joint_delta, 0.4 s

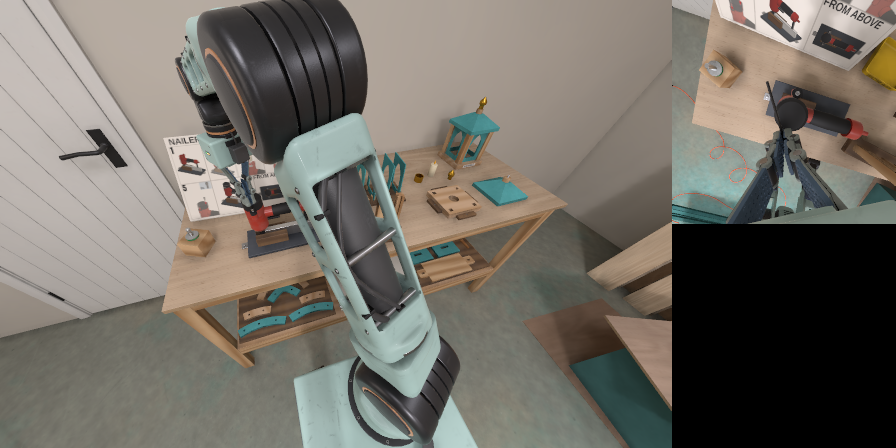R joints -32 25 -14 81 6 74 165, 516 201 226, 0 0 -100, 54 -84 0, 3. Torso joints 279. Base. Camera -4 111 616, 66 -20 -72, -30 -96 0

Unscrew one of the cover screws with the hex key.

R559496587502461498039497 B500500500
